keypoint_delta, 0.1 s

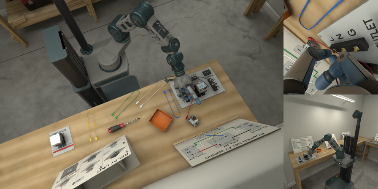R 199 1089 417, 32 72 -62, 88 0 47, 0, tips 0 -10 158, -24 0 99, 0 8 157, -126 0 136. Base. Camera 1996, -7 92 38, 100 7 0

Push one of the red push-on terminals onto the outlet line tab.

R499490502t500501500i500500500m500499500r500500500 B500500500
